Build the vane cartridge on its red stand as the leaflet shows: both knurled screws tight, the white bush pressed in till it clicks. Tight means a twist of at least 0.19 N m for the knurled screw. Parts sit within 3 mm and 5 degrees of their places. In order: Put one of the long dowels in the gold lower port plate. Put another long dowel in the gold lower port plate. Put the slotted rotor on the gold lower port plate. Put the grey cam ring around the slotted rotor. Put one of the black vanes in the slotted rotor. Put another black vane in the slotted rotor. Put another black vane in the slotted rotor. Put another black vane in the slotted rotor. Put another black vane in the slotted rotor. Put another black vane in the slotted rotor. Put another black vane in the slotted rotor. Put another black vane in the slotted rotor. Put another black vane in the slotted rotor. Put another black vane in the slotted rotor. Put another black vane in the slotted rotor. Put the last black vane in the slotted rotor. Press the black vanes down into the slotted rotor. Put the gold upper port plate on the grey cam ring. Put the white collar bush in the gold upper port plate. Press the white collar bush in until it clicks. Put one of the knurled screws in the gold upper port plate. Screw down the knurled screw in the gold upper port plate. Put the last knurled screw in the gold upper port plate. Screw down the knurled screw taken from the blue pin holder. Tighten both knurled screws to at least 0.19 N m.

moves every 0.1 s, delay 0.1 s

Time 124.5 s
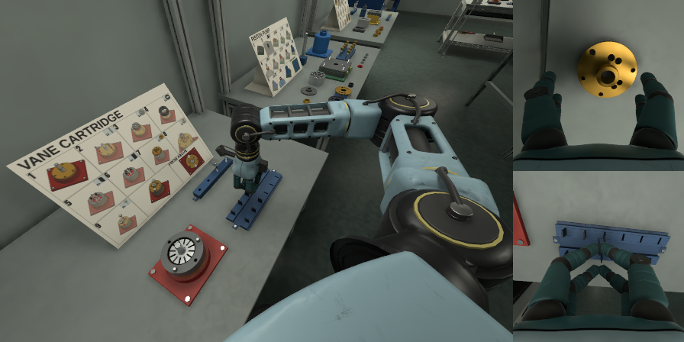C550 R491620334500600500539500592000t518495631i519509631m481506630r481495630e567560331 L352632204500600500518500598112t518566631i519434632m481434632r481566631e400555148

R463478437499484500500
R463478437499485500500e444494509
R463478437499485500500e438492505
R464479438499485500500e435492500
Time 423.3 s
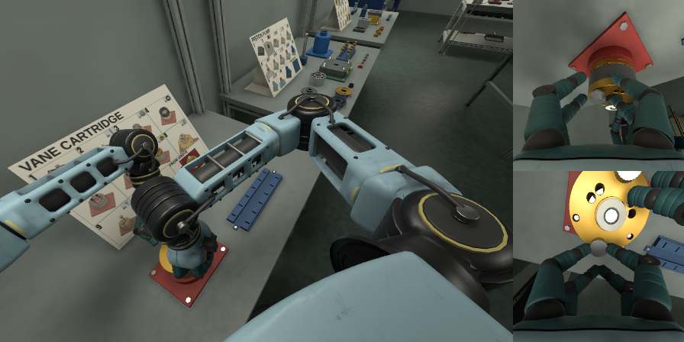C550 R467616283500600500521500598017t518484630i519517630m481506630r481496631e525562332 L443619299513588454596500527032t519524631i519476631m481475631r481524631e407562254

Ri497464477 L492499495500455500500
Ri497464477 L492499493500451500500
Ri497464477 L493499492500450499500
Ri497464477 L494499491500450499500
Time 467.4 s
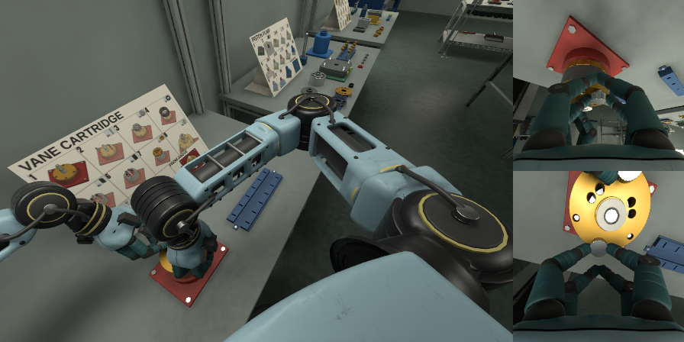C550 R467616283500600500521500598017t519484630i519517630m481506630r481496631e525562332 L440619295546589507485500599000t519503630i519493631m481483630r481517631e383565221

L501499503500521500500
L501499504500521500500
L501499503500521500500
L501499503500520500500
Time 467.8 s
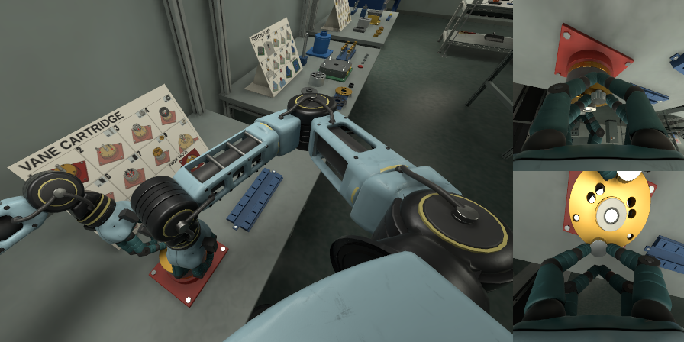C550 R467616283500600500521500598017t519484630i519517630m481506630r481496631e525562332 L440619296547588496508500600000t519503630i519493631m481483630r481517631e385566226

L501499503500520500500
L502499503500521500500
L502499503500521500500
L502499503501521500500
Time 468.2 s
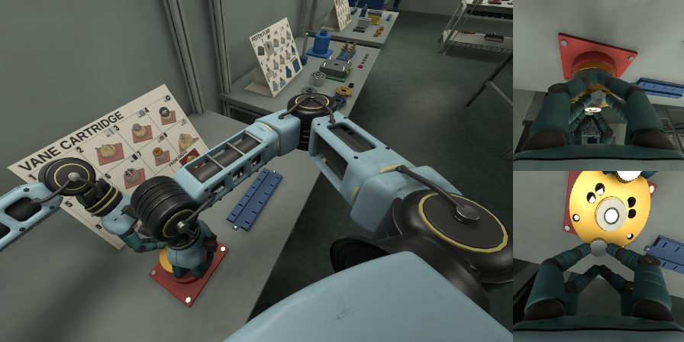C550 R467616283500600500521500598017t519484630i519517630m481506630r481496631e525562332 L440619297545588485531500595000t519503630i519493631m481483630r481517631e389566233

L502499503501520500500
L503499503501520500500
L503499503500521500500
L503499503500521500500
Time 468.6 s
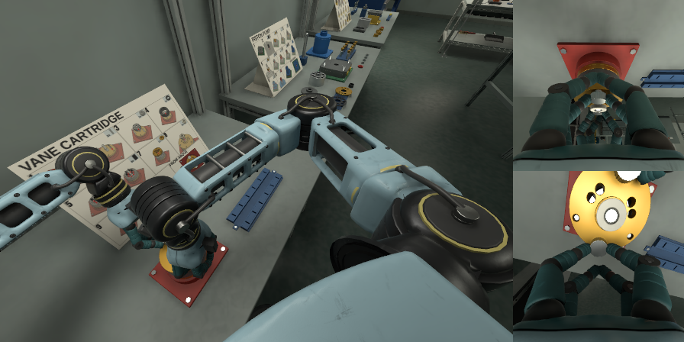C550 R467616283500600500521500598017t519484630i519517630m481506630r481496631e525562332 L440619298541588476551500586000t519503630i519493631m481483630r481517631e393566239

L503499503500521500500
L504499502500520500500
L504499502500520500500
L504499502500520500500
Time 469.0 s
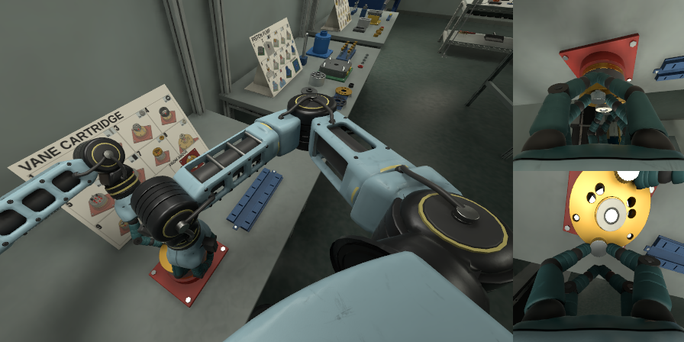C550 R467616283500600500521500598017t519484630i519517630m481506630r481496631e525562332 L441619299533588466573500569000t519503630i519493631m481483630r481517631e398565245

L504499502501521500500
L504499502501521500500
L504499501500521500500
L504499501500521500500
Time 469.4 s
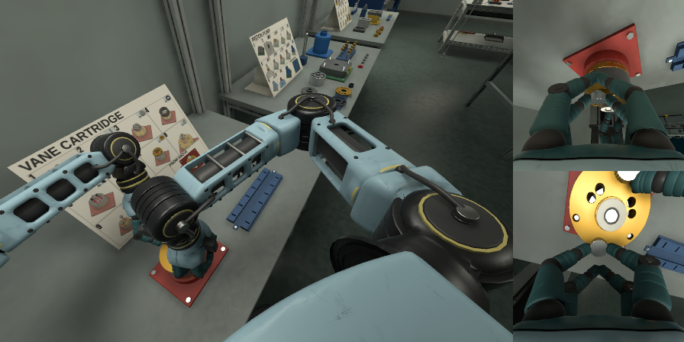C550 R467616283500600500521500598017t519484630i519517630m481506630r481496631e525562332 L442619299524588459587499549000t519503630i519493631m481483630r481517631e403564250

L504499501500519500500e514489513
L503499500500514500500e510490509
hold
hold
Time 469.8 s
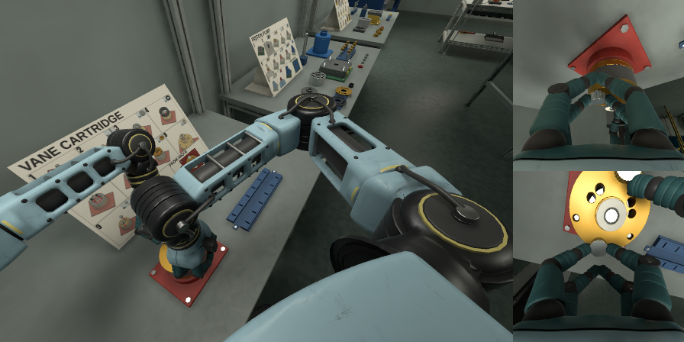C550 R467616283500600500521500598017t519484630i519517630m481506630r481496631e525562332 L443619300514588455596500529000t519503630i519493631m481483630r481517631e407561254

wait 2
Lt500481488i500530478m500532482r500467481
Lt500496495i500514490m500519491r500481491
Lt500513500i500492499m500502499r500499499
Lt500519501i500484501m500495500r500506500
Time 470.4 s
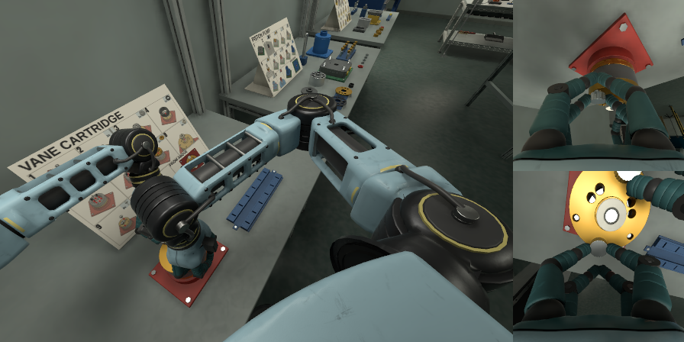C550 R467616283500600500521500598017t519484630i519517630m481506630r481496631e525562332 L443619300513588455596500527000t519505629i519494629m481482630r481517631e408561254

Lm500495500
Lm500495501r500505501
Lm500498501r500502501
hold
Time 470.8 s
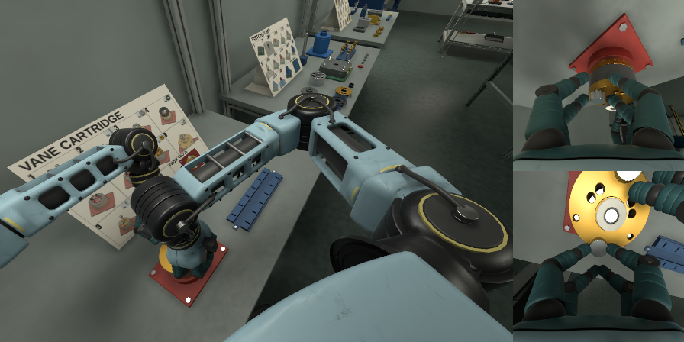C550 R467616283500600500521500598017t519484630i519517630m481506630r481496631e525562332 L443618300513588454596500527028t519522631i519479631m481477631r481523631e408561254

hold
Lm500501500r500499500
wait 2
L497499498501484500500
L494499496501467500500
L492499494500454500500
L492499493500451500500
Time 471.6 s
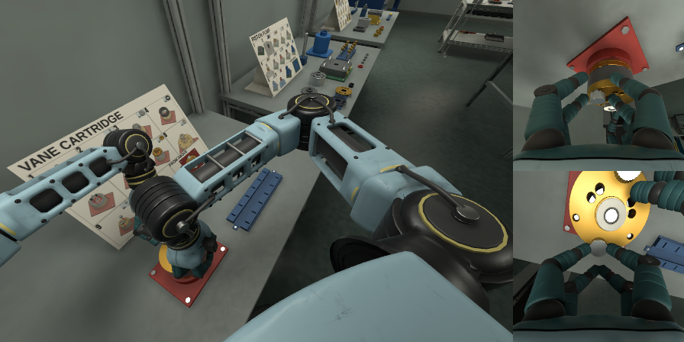C550 R467616283500600500521500598017t519484630i519517630m481506630r481496631e525562332 L442618300519588458591500540029t519523631i519478631m481477631r481522632e404561251

L493500492500450500500
L494499491500450500500
L495499490500450499500
L497499489500450499500
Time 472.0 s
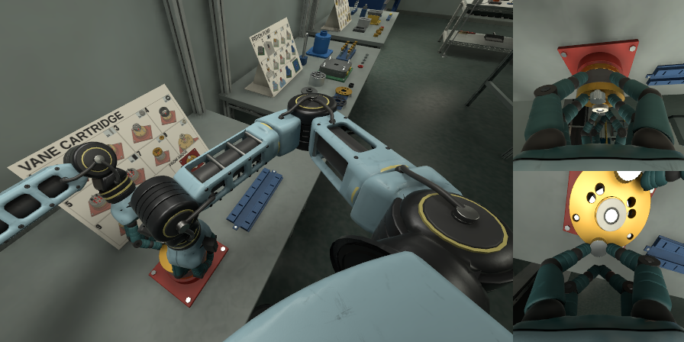C550 R467616283500600500521500598017t519484630i519517630m481506630r481496631e525562332 L440619298539589475554500584029t519523631i519478631m481477631r481522632e393563239

L498499489500450499500
L500499489499453499500
L500499492499466499500
hold
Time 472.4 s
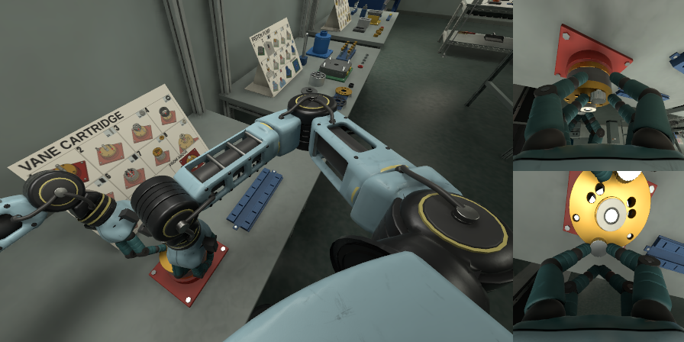C550 R467616283500600500521500598017t519484630i519517630m481506630r481496631e526562332 L440618295546589501499499600029t519523631i519478631m481477631r481522632e384563224

hold
hold
hold
hold
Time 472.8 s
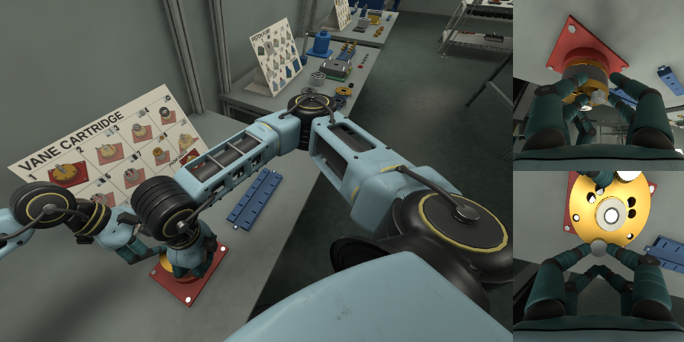C550 R467616284500600500521500598017t519484630i519517630m481506630r481496631e525562332 L440618295546588508483500599029t519523631i519478631m481477631r481522632e383563221

hold
Lt500496500i500505500m500506499r500494499
hold
Lt500496500i500505500m500506500r500494500
Lt500496500i500505500m500499500r500499500
Lt500496500i500505500m500499500r500501500
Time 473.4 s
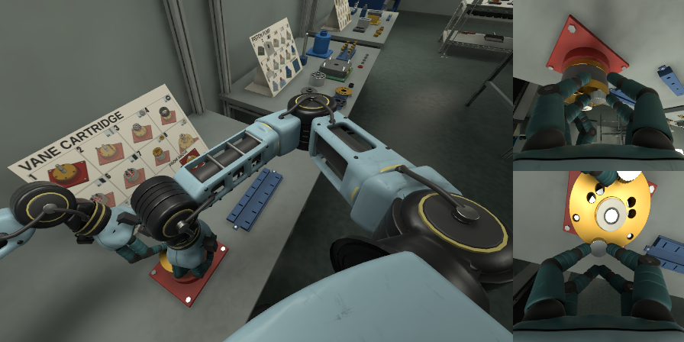C550 R467616284500600500521500598017t519484630i519517630m481506630r481496631e525562332 L440618295546588508484500599020t519519631i519483631m481481631r481519631e383563221

Lt500496500i500505500r500500499
Lt500496500i500505500
Lt500496500i500505500
Lt500496500i500505500
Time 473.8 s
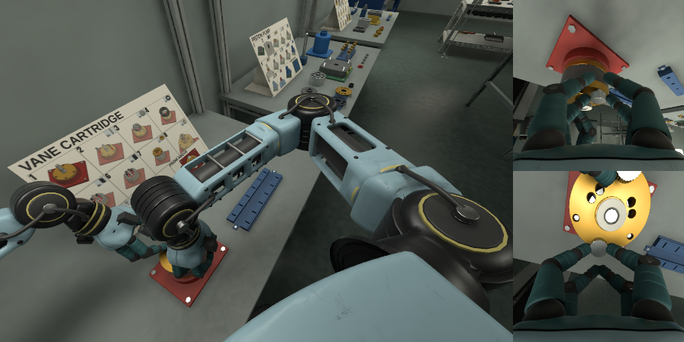C550 R467616284500600500521500598017t519484630i519517630m481506630r481496631e525562332 L440618295546588508484500599010t519514631i519488631m481480631r481519631e383563221

Lt500496500i500505500r500501500
Lt500496500i500505500
Lt500496500i500504500
Lt500496500
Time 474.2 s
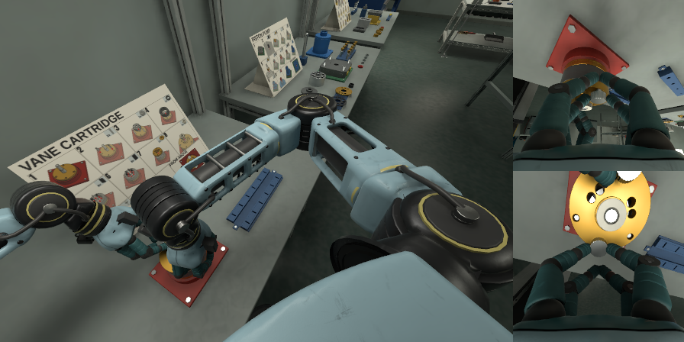C550 R467616284500600500521500598017t519484630i519517630m481506630r481496631e525562332 L440618295546588508484500599000t519509631i519494631m481480631r481520631e383563221

Li500501500m500501500
Lt500494497i500512495m500512497r500488497
Lt500497500i500502499m500505500r500495500
Lt500498500i500503499m500501500r500499500
Lt500490495i500516491m500516494r500485494
Lt500481488i500530480m500530484r500471485
Lt500476484i500537472m500538477r500463478
Li500536472r500465479
Lm500536478r500465479
hold
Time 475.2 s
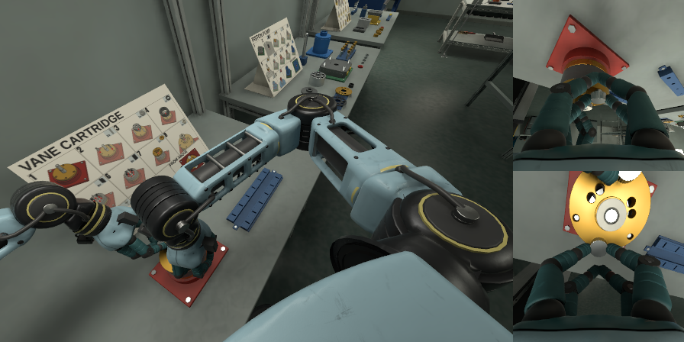C550 R467616284500600500521500598017t519484630i519517630m481506630r481496631e525562332 L440618295546588508484500599000t519505630i519495631m481483631r481517630e383563221

hold
L500499500501507500500
L500499502501514500500
L500499503500519500500
L500499503500520500500
L501499503500520500500
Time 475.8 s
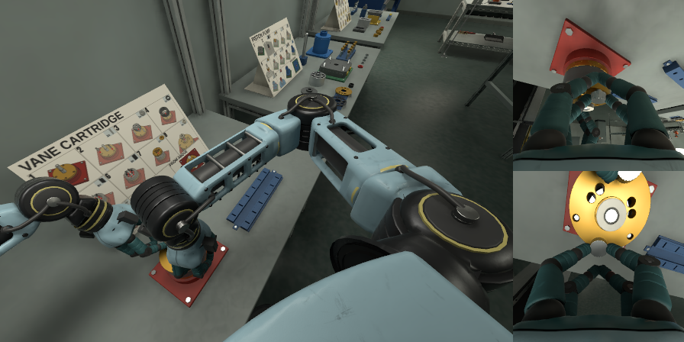C550 R467616283500600500521500598017t519484630i519517630m481506630r481496631e525562332 L439618295547588502496500600000t519505630i519495631m481483631r481517630e384564223

L501499503500520500500
L501499503500521500500
L501499503500521500500
L502499503500521500500
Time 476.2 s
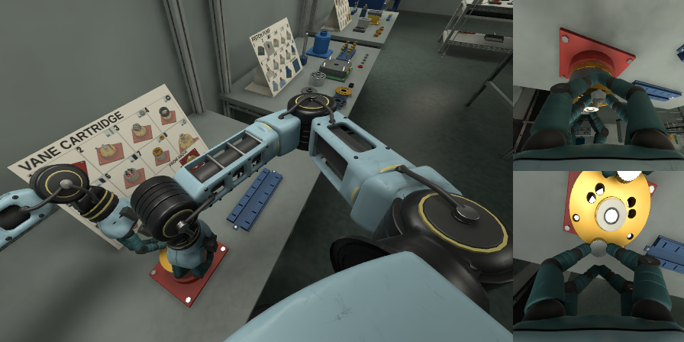C550 R467616283500600500521500598017t519484630i519517630m481506630r481496631e525562332 L440618296546588491520500598000t519505630i519495631m481483631r481517630e387564230

L502499503500521500500
L502499503501521500500
L502499503501520500500
L502499503501520500500
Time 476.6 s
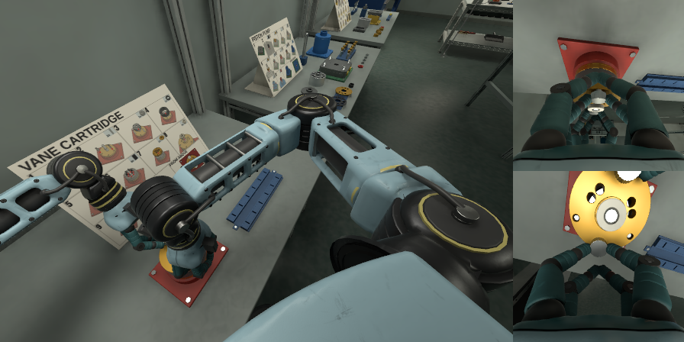C550 R467616283500600500521500598017t519484630i519517630m481506630r481496631e525562332 L440618297543588480543500590000t519505630i519495631m481483631r481517630e391564236

L503499503500520500500
L503499503500521500500
L503499502500521500500
L503499502500521500500
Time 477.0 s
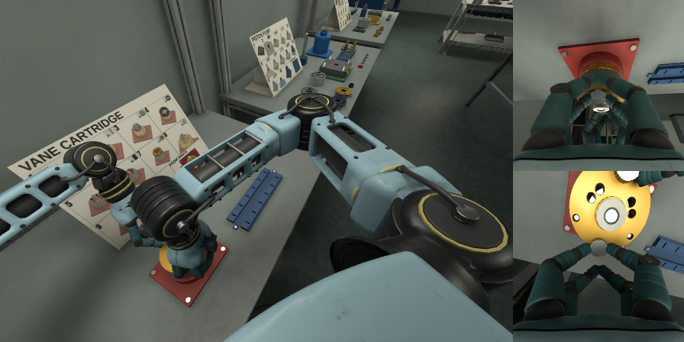C550 R467616283500600500521500598017t519484630i519517630m481506630r481496631e525562332 L441618298537588470563500577000t519505630i519495631m481483631r481517630e395564242

L504499502500521500500
L504499502500520500500
L504499502501520500500
L504499501501520500500
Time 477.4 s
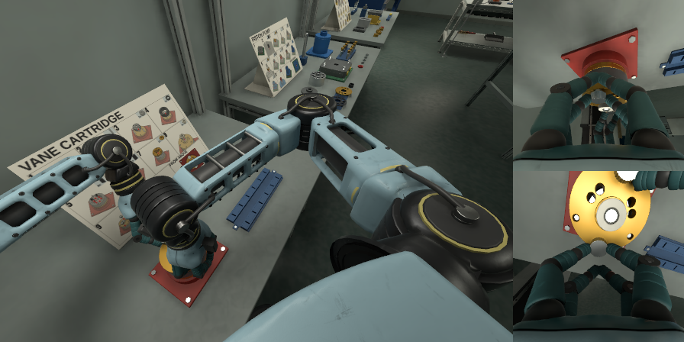C550 R467616283500600500521500598017t519484630i519517630m481506630r481496631e525562332 L441618299528588462580500559000t519505630i519495631m481483631r481517630e400563248

L504499501501521500500
L504499501500521500500
L504499501500520500500
L503499500500514501500
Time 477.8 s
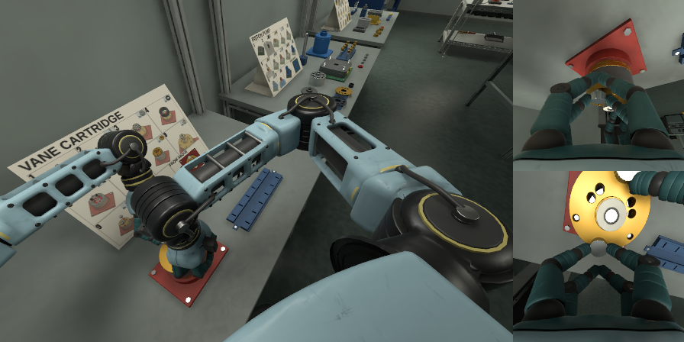C550 R467616283500600500521500598017t519484630i519517630m481506630r481496631e525562332 L442618300519588457592499538000t519505630i519495631m481483631r481517630e405562252

L502499500
hold
hold
hold
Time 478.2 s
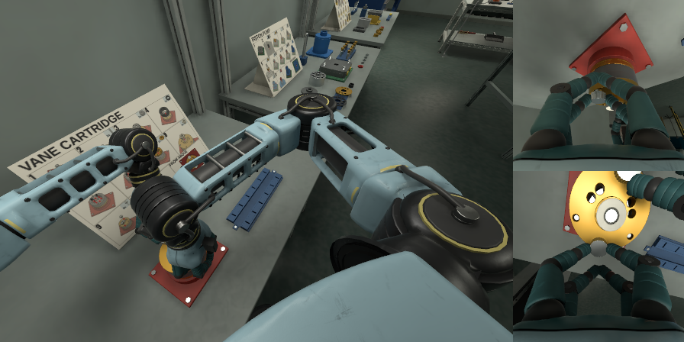C550 R467616283500600500521500598017t519484630i519517630m481506630r481496631e525562332 L443618300513588455596500527000t519505630i519495631m481483631r481517630e408562254

Lt500481488i500532477m500533481r500468482
Lt500495495i500514490m500519491r500481492
Lt500512501i500491499m500501499r500499499
Lt500517501i500482500m500495500r500505500
Lt500515502m500494501r500506501
Lm500495500r500506501
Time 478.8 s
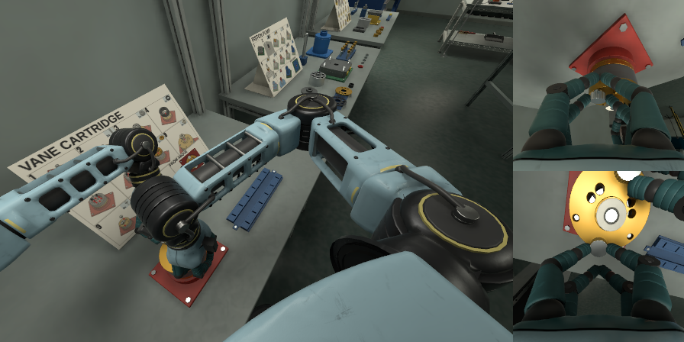C550 R467616283500600500521500598017t519484630i519517630m481506630r481496631e525562332 L443618300513588455596500527007t519514630i519490630m481481631r481519630e408562254

Lm500497500r500503500
Lm500499500r500501500
Lm500501500r500499500
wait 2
L497500497500484500500
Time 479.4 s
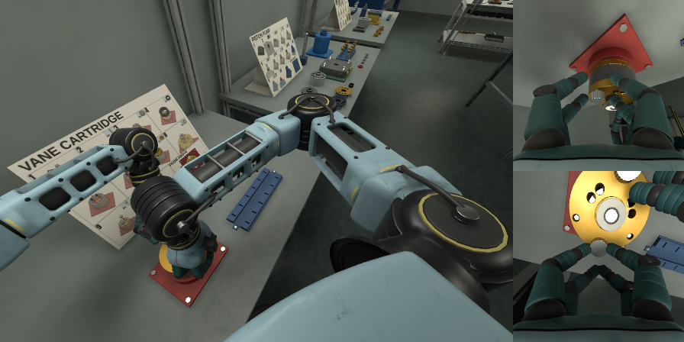C550 R467616283500600500521500598017t519484630i519517630m481506630r481496631e525562332 L443618300513588455596500527029t519522631i519478631m481477631r481523631e408562254

L494500496500468500500e478502481
L492500494500455499500e468501472
L492499493500451499500e466504467
L493499492500450499500e465504461
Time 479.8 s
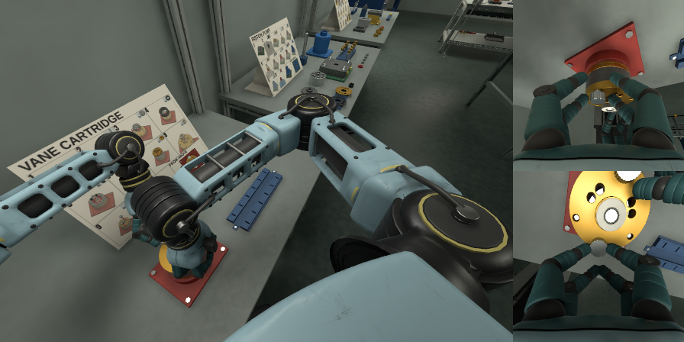C550 R467616283500600500521500598017t519484630i519517630m481506630r481496631e525562332 L442619299525588460585500553029t519522631i519477631m481478631r481522631e402562249

L494498491500450500500
L495499490500450500500
L497499489500450499500
L498499489500450499500
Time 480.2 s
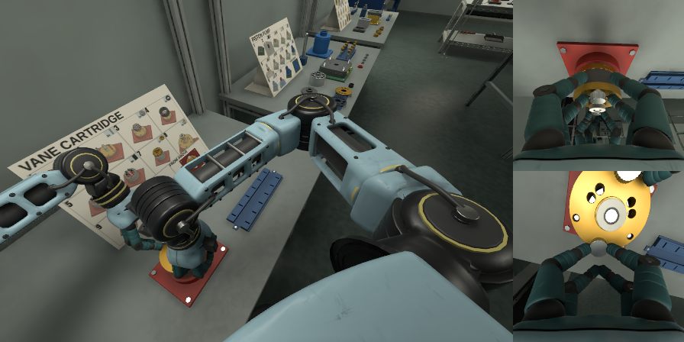C550 R467616283500600500521500598017t519484630i519517630m481506630r481496631e525562332 L440619298541589478548500588029t519522631i519477631m481478631r481522631e390563236

L499499489500452499500
L500499492499466499500
hold
hold
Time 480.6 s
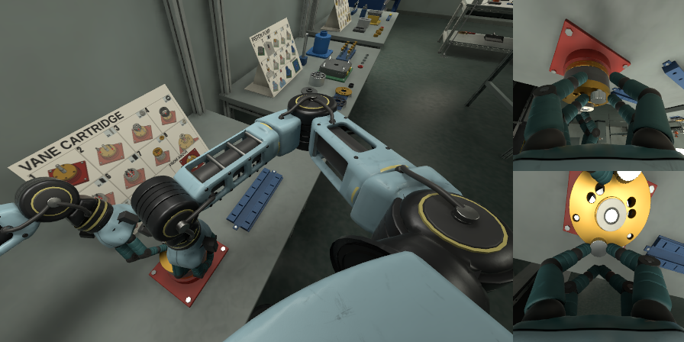C550 R467616284500600500521500598017t519484630i519517630m481506630r481496631e526562332 L439618295546589506488499599029t519522631i519477631m481478631r481522631e383563222

hold
L501500499500500500500
hold
hold
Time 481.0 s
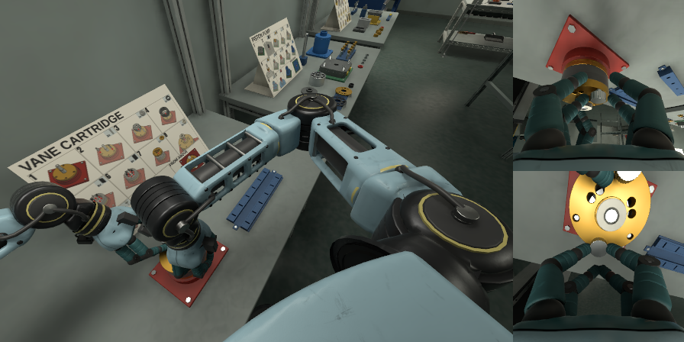C550 R467616283500600500521500598017t519484630i519517630m481506630r481496631e525562332 L440619295546588508484500599029t519522631i519477631m481478631r481522631e383563221

hold
L500499499t500495500i500504500m500505500r500495500
L500499498
Lt500495500i500504500m500505500r500495500
Lt500495500i500504500m500505500r500499500
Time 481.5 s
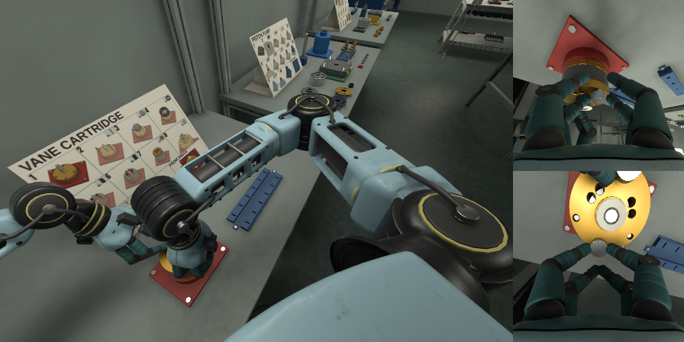C550 R467616284500600500521500598017t519484630i519517630m481506630r481496631e525562332 L439618294546588508484500599024t519519631i519480631m481480631r481520631e383563220

Lt500495500i500504500m500501500
Lt500495500i500504501
Lt500495500i500504500
Lt500495500i500505500
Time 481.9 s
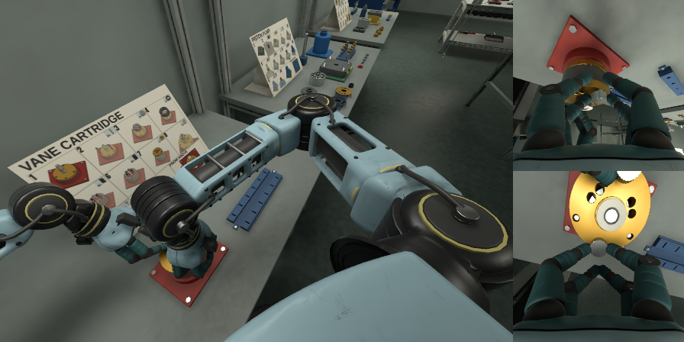C550 R467616284500600500521500598017t519484630i519517630m481506630r481496631e525562332 L439618294546588508484500599012t519513631i519484631m481482632r481520632e383563220

Lt500495500i500505500
Lt500495500i500505500
Lt500495500i500505500
Li500505500
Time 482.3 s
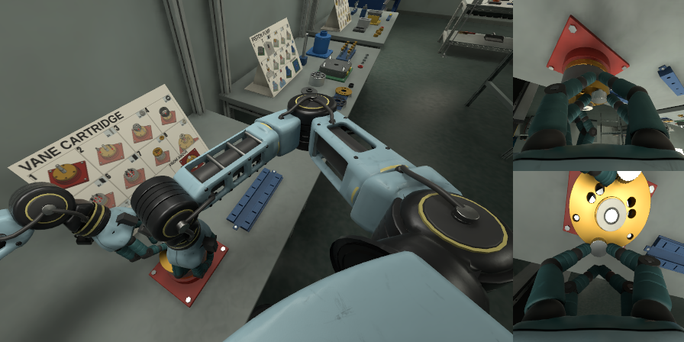C550 R467616283500600500521500598017t519484630i519517630m481506630r481496631e525562332 L439618294546588508484500599001t519507631i519490631m481481631r481520632e383563220

Li500505500
Lt500497498i500505498m500506498r500493498
Lt500488493i500518490m500520492r500480492
Lt500480487i500529480m500532483r500467483
Lt500476484i500534474m500537477r500462477
Lt500477485
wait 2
L500499501500507500500
L500499502500514500500
